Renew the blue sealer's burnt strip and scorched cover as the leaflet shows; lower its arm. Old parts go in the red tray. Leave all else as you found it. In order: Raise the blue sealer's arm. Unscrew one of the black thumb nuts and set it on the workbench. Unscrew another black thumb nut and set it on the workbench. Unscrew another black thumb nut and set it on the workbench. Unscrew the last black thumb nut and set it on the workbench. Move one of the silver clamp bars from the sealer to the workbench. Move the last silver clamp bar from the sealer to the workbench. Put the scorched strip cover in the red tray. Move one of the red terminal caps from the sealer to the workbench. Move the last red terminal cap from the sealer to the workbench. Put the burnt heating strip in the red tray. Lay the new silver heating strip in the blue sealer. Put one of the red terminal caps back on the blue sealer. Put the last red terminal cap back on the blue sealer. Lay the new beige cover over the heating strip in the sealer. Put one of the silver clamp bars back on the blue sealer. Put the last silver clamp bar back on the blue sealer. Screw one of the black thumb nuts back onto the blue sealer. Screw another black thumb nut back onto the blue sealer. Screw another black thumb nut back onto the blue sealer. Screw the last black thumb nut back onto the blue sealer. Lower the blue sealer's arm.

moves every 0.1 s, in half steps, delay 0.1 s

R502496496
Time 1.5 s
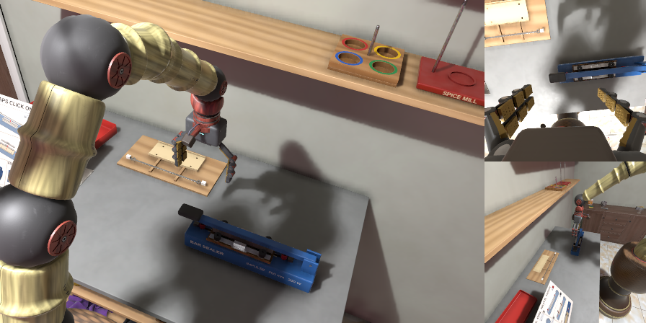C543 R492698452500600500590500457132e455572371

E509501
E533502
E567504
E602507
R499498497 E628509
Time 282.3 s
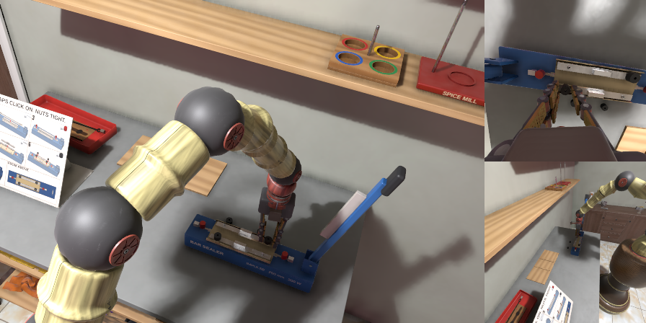C543 R542746437500600500401500516027e494602381

R500496498500374500500
R498498499500372500500
R498498499500370500500
R498498499500370500500
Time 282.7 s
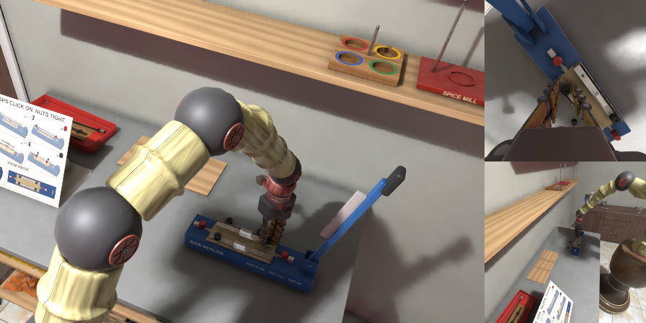C543 R542746437500600500431500428027e494602380

R500496498500372500500
R500496498500372500500
R500496498502372500500
R498496499502370500500
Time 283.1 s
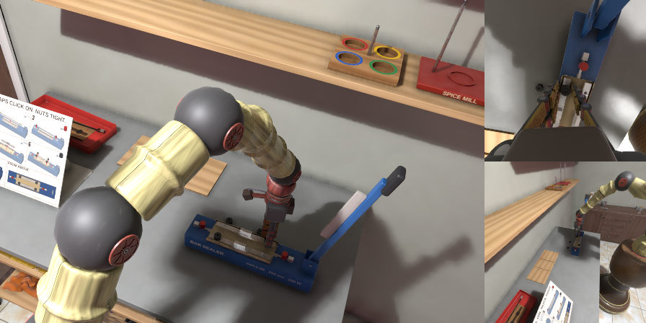C543 R542746437500600500501500400027e494602381

R498496499500370500500
R500496498500370500500
R500496498500372500500
R500498498500372500500
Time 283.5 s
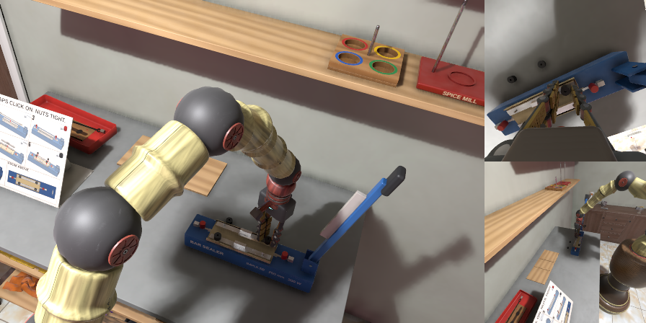C543 R542746437500600500579500439027e494601380

R498498499500372500500
R498496499500372500500
R500496498500372500500
R500496498500370500500
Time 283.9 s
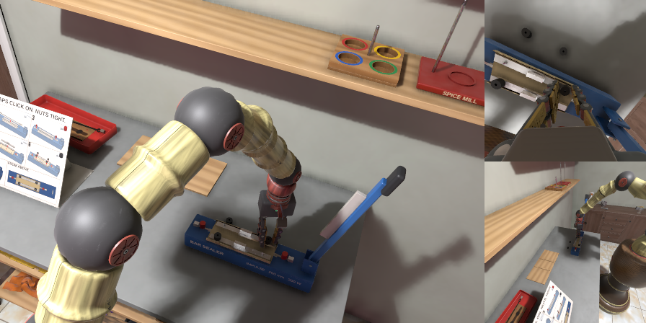C543 R542746437500600500597500522027e494601380

R500498498502370500500
R498496499502372500500
R498496499500372500500
R498496500500374500482
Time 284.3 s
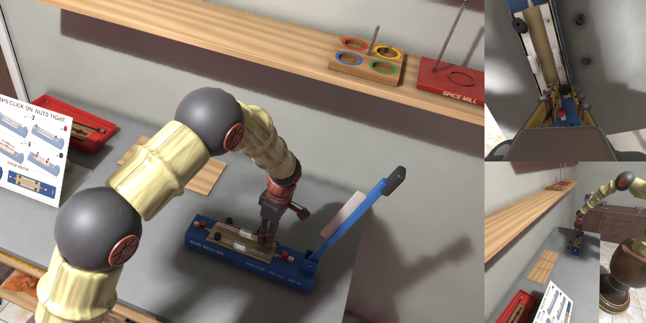C543 R542746437500600500534500594027e494601380

R500498500500382500500
R500498498502400500500
R499496496502438500500
R497496497
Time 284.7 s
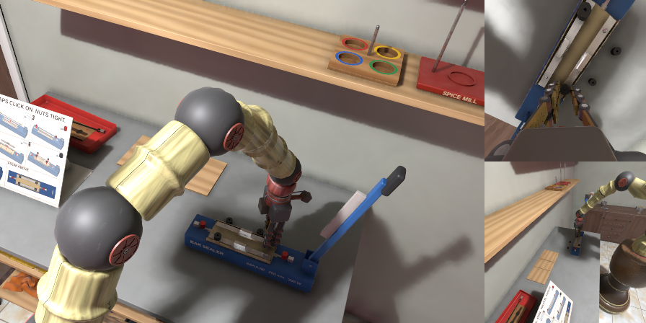C543 R542746437500600500470500595020e494602381

R498496499500496500500
hold
hold
hold
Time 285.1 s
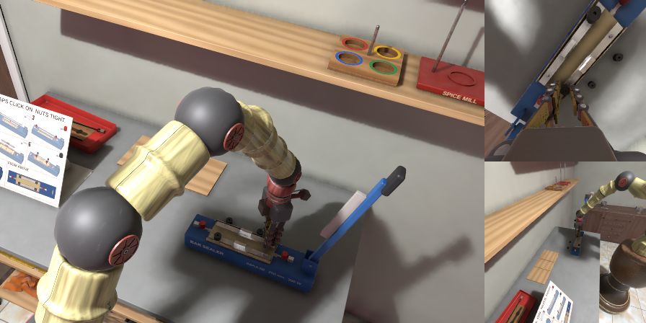C543 R542746437500600500465500594019e494601380

hold
R498496499500550500500
R498496499500600500500
R498496499500626500500
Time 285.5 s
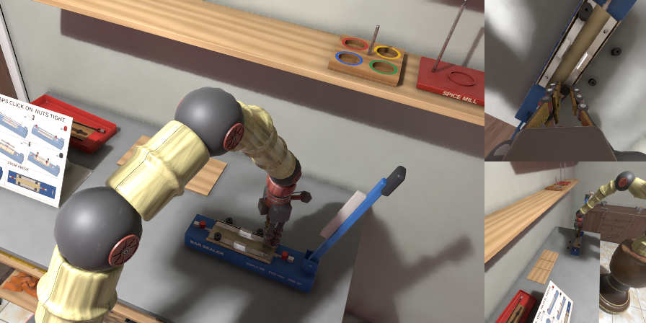C543 R542746437500600500497500600019e494601380

R498496499500628500500
R498496500500628500500
R498494500498630500500
R498494500500630500500
